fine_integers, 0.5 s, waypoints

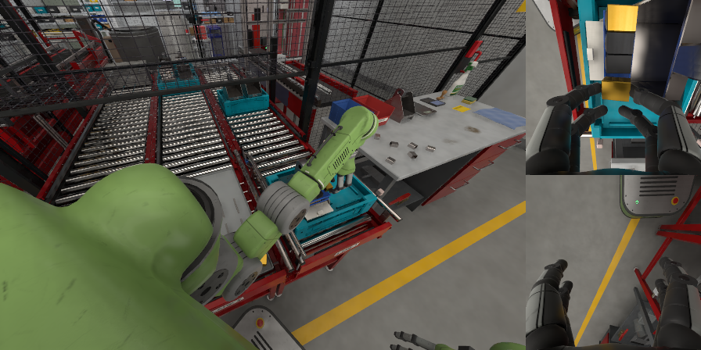R 355 -292 43, 0 0 -100, 0 100 0, 126, tips 18 -74 147, 18 74 147, -18 74 147, -18 -74 147. L 586 162 231, 1 1 -100, 43 90 1, 31, tips 18 23 146, 18 -24 147, -18 -16 145, -18 16 145. Base. Head 43 46. Camera 92 55 728, 51 48 -72, 68 -73 0
35461,-29190,4282,1,-31399,-17,12610,1842,-7384,14667,1842,7365,14673,-1842,7365,14673,-1842,-7365,14673,58572,16218,23080,6941,30614,188,3085,1842,2307,14594,1842,-2378,14657,-1842,-1610,14481,-1842,1592,14475,0,0,0,7503,7990

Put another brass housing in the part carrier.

35462,-29194,4280,0,-31402,-4,12610,1842,-7381,14669,1842,7362,14675,-1842,7362,14675,-1842,-7362,14675,58602,16377,23036,6873,30605,150,1585,1842,1952,14501,1842,-1682,14483,-1842,-1579,14470,-1842,1562,14464,5,9,2,7501,7990
